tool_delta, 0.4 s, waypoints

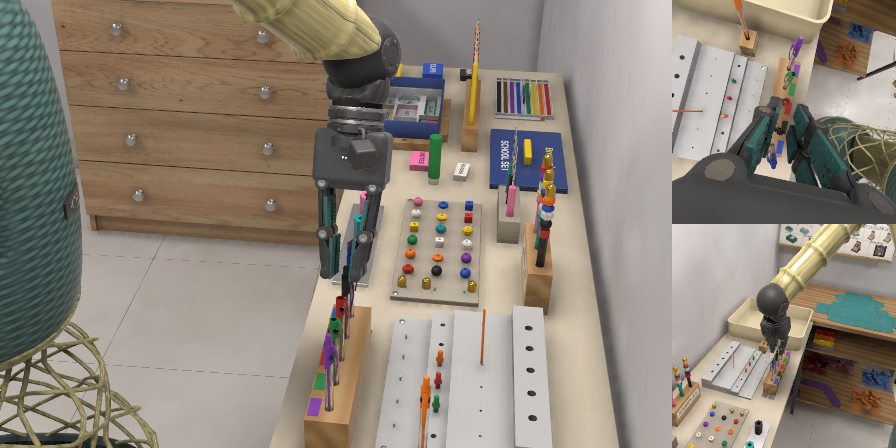R 8 576 864, -8 91 -41, -98 0 20, 19. Camera 744, 0 52 85, 100 0 0

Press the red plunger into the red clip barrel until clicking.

R524454476500500500500
